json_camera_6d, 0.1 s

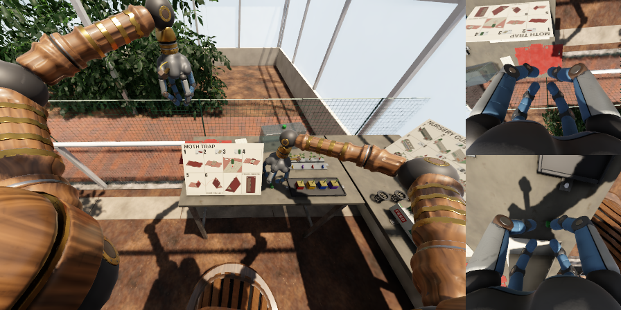R 226 130 895, -10 72 69, -57 53 -63, 47, tips 0 -33 178, 34 0 179, 0 34 179, -33 0 179. L -221 -243 681, 0 67 74, -74 49 -45, 31, tips 0 25 179, 25 0 179, 0 -25 179, -25 0 179. Base. Camera 1630, 0 -67 -74
{"right": {"position": [0.226, 0.130, 0.895], "rotation": [0.817, 0.451, -0.358, -0.568, 0.527, -0.632], "gripper": 0.047, "thumb": [0.000, -0.033, 0.178], "index": [0.034, 0.000, 0.179], "middle": [0.000, 0.034, 0.179], "ring": [-0.033, 0.000, 0.179]}, "left": {"position": [-0.221, -0.243, 0.681], "rotation": [0.669, 0.548, -0.502, -0.744, 0.495, -0.450], "gripper": 0.031, "thumb": [0.000, 0.025, 0.179], "index": [0.025, 0.000, 0.179], "middle": [0.000, -0.025, 0.179], "ring": [-0.025, 0.000, 0.179]}, "base": [0.000, 0.000, 0.000]}

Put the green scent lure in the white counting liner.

{"right": {"position": [0.225, 0.132, 0.900], "rotation": [0.816, 0.453, -0.360, -0.570, 0.527, -0.630], "gripper": 0.047, "thumb": [0.000, -0.033, 0.178], "index": [0.034, 0.000, 0.179], "middle": [0.000, 0.033, 0.179], "ring": [-0.034, 0.000, 0.179]}, "left": {"position": [-0.221, -0.243, 0.681], "rotation": [0.669, 0.548, -0.502, -0.744, 0.495, -0.450], "gripper": 0.031, "thumb": [0.000, 0.025, 0.178], "index": [0.025, 0.000, 0.178], "middle": [0.000, -0.025, 0.178], "ring": [-0.025, 0.000, 0.178]}, "base": [0.000, 0.000, 0.000]}
